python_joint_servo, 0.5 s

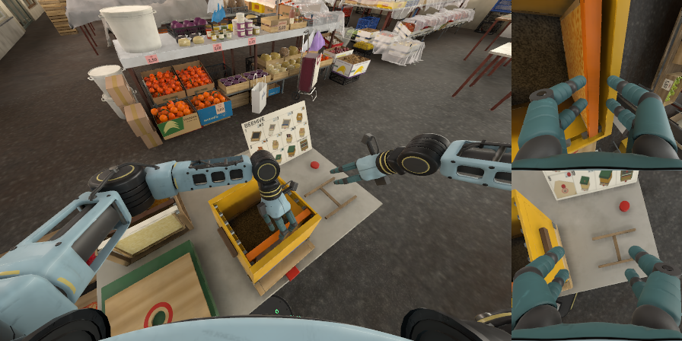R joints -25 113 8 121 85 -34 116, 490 -312 1077, 48 18 -86, 34 -94 0, 84, tips 19 -50 131, 19 50 131, -19 50 131, -19 -50 131. L joints 70 14 -87 94 93 -78 113, 331 -79 1004, -35 -26 -90, -73 -53 43, 26, tips 19 21 130, 19 -22 131, -19 -22 131, -19 22 131. Torso joints 824. Base. Head 0 50. Camera 131 -2 1519, 64 0 -77, 0 -100 0
right.servo_j([-0.438, 1.978, 0.133, 2.118, 1.477, -0.593, 2.020])
right.gripper.move(0.084)
right.move_thumb(0.019, -0.050, 0.131)
right.move_index(0.019, 0.050, 0.131)
right.move_middle(-0.019, 0.050, 0.131)
right.move_ring(-0.019, -0.050, 0.131)
left.servo_j([1.215, 0.241, -1.524, 1.641, 1.632, -1.363, 1.979])
left.gripper.move(0.026)
left.move_thumb(0.019, 0.021, 0.130)
left.move_index(0.019, -0.022, 0.131)
left.move_middle(-0.019, -0.022, 0.131)
left.move_ring(-0.019, 0.022, 0.131)
torso.move(0.824)
base.move(0.000, 0.000, 0.000)
head.move(0.000, 0.873)

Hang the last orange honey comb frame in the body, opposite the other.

right.servo_j([-0.443, 1.980, 0.134, 2.118, 1.473, -0.590, 2.024])
right.gripper.move(0.085)
right.move_thumb(0.019, -0.051, 0.131)
right.move_index(0.019, 0.051, 0.131)
right.move_middle(-0.019, 0.051, 0.131)
right.move_ring(-0.019, -0.051, 0.131)
left.servo_j([1.296, 0.461, -1.480, 1.710, 1.687, -1.467, 1.839])
left.gripper.move(0.024)
left.move_thumb(0.019, 0.020, 0.131)
left.move_index(0.019, -0.020, 0.131)
left.move_middle(-0.019, -0.020, 0.131)
left.move_ring(-0.019, 0.020, 0.131)
torso.move(0.825)
